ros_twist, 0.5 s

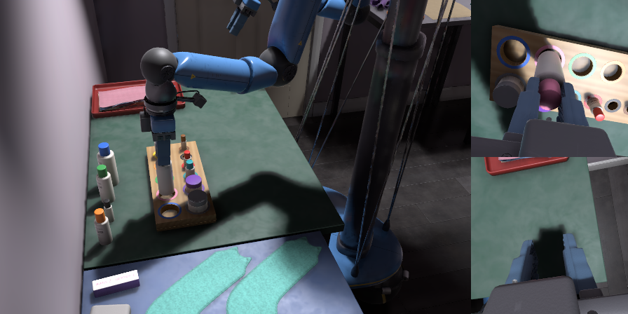R 415 -65 1006, 40 29 -87, 59 -81 0, 30. L 323 575 942, 4 4 -100, 59 -80 -1, 23. Base. Camera -150 1286 1565, 30 -74 -60, -92 -38 1

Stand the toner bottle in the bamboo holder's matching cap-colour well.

right_twist: {linear: {x: 0.000, y: 0.000, z: 0.000}, angular: {x: 0.00, y: 0.00, z: 0.00}}
right_gripper: {position: 0.030}
left_twist: {linear: {x: -0.001, y: -0.002, z: -0.008}, angular: {x: 0.00, y: 0.00, z: 0.00}}
left_gripper: {position: 0.020}
cmd_vel: {linear: {x: 0.000, y: 0.000}, angular: {z: 0.000}}
